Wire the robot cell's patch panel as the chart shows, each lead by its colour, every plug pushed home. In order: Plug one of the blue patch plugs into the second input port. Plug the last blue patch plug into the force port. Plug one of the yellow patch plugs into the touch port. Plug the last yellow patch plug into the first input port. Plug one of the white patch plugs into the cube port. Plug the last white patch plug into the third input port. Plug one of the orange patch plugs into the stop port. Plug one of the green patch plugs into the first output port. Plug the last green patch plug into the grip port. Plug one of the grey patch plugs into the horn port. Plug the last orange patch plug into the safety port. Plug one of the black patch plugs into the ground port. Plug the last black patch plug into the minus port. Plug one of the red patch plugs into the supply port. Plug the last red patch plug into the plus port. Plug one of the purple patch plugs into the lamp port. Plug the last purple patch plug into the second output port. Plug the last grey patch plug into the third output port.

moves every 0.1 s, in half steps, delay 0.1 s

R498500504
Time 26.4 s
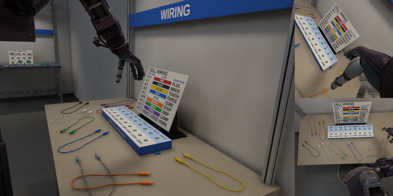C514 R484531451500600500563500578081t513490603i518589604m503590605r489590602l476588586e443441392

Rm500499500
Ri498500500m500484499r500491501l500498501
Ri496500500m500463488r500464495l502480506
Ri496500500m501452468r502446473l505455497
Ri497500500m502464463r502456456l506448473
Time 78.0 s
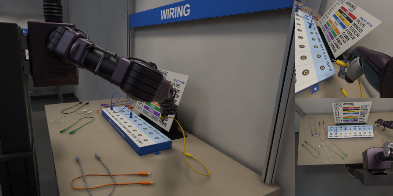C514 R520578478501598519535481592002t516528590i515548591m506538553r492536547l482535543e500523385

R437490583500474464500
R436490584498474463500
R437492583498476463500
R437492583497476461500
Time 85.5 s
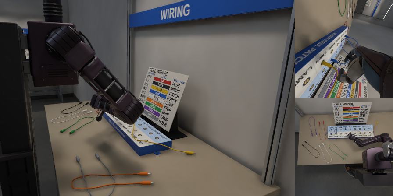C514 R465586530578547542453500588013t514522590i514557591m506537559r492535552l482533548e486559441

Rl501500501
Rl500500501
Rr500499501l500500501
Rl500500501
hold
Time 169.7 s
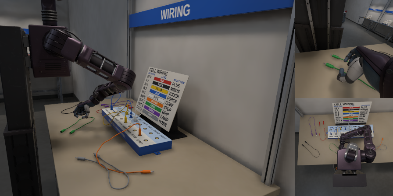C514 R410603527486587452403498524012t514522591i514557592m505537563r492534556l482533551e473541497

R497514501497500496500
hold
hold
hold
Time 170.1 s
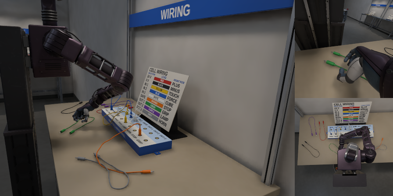C514 R410606527488586450403500524012t514522591i514557592m505537563r492534556l482533551e472541498

hold
hold
R498500499
hold
R497502501
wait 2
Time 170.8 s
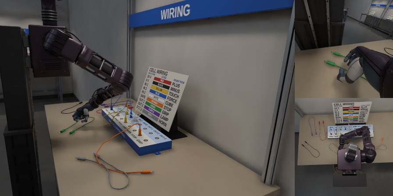C514 R410607527488586450403500524012t514522591i514557592m505537563r492534556l482533551e472541498

hold
R486512482500502500500
R475526465499504502500
R468538453499504502500
R470538456e486536464
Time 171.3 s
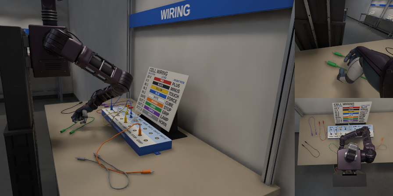C514 R407610523487586450403500525012t514522591i514557592m505537563r492534556l482533551e472544495

R478538467500502500500e482538464
R487534480e483534471
R494530490
R496524494
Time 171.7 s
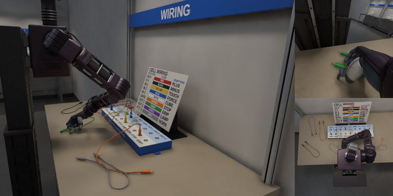C514 R403617517486586450404500527012t514522591i514557592m505537563r492534556l482533551e468551490

hold
R498506499
hold
Rt499500500
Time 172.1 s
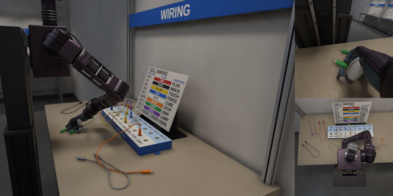C514 R403618517486586450404500526012t515522590i514557591m505536562r492534556l482533551e468551489

hold
Rt499505500i500496500
hold
Ri500496501
Rt499503501i500496501
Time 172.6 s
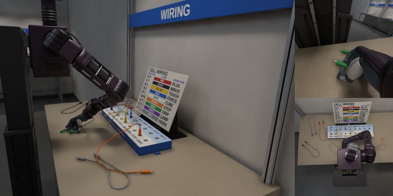C514 R403618517486586450404500526007t515526590i515554591m505536562r492534556l482533551e468551489

Ri500496501
Rt499497500i500495500
Ri500495500
R500504500i500497500
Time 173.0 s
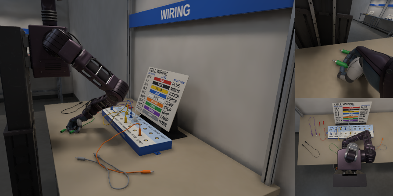C514 R403618517486586450404499527005t515525590i515549591m505536562r492534556l482533551e468551489

R503494499t500505499i501495498m500500499r500500499l500500499
R503480499t501513495i502490493m500500497r500500497l501500498
R502460501t502517492i503487491
R499448502t501512495i502491495m500500497l501500498
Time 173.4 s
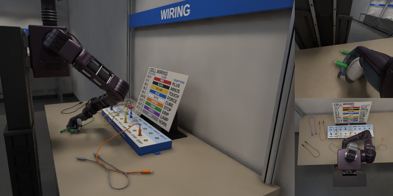C514 R403615517486586450404500527002t515527589i516547590m505536560r492534554l482533549e470550489

R499444502t501508497i501493497m500500497r500500498l501500498
R497450501t501508497r500500498
R499468502m500500497r500500498l500500498
Rr500500498l500500498
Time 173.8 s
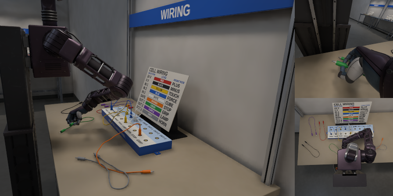C514 R403606517486586450404500526002t515527590i515548591m506537557r492534552l483533547e473545489

Rm500500497r500500498
Rr500500498l500500498
hold
R507480499503500499500m500501499r500501498l500501498
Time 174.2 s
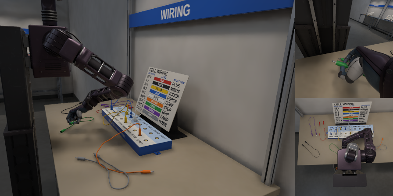C514 R403606517486586450404500526002t515527590i515548591m506537554r492533550l482533545e473545489

R521446497509500495500
R541416498515502492500
R555404498518504491500i502491495m500501499r500501499l500501499
R570410503522506491500t501511495i502490494
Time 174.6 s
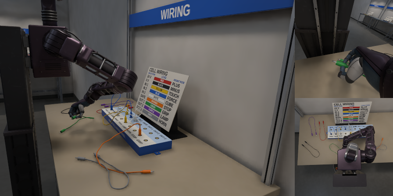C514 R410593517489590458404501528003t515527590i515547591m506538553r492535548l482534543e480535485

R581422508526508488500t501512494i503488493
R591442514529510487500t501514492i502487491r499501499
R598462517531512486500t502516492i502485490
R603480517534516485500t503517490i504484488e509456413
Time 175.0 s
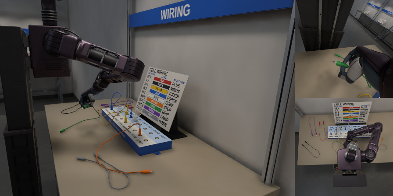C514 R427581519494597476406503534002t514528590i516547591m506538553r491536547l482535543e487523471

R602492515535518484500t502515492i503485490
R598498508535518484500t502511495i502489494l500501500
R596496500536518482500t501507497i501493496r500501499
R594492491538520481500t502507497
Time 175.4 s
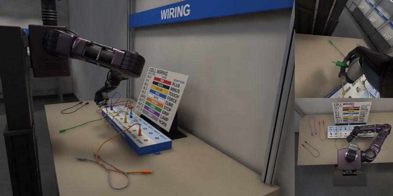C514 R446580522503600499411503546003t513528590i515547591m506538553r491536547l482535542e486518453

R589488482539520479500
R586486475538520477500
R585484473537520474500
R584484474536520473500
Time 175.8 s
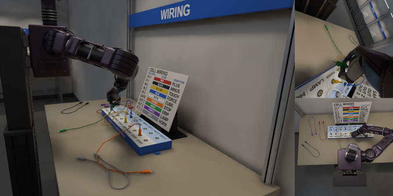C514 R464577518518596523418502558003t514527590i515547591m506538553r491537546l481536542e479515434

R588484476535520475500
R591490478533518474500
R596496482531518473500
R595506489530520470500t501509496i502492495
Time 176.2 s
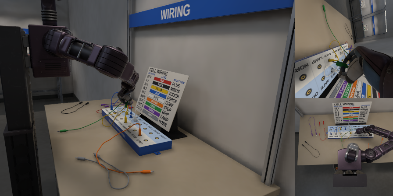C514 R482575515537584540426501567003t514527590i515547591m506538553r491537546l481536542e472514423

R592514494528522469500t501508497
R583528499527522469500t501510496i502491495
R570542503525524468500t502511494i501489493
R549558504524526469500t503513493i501488492
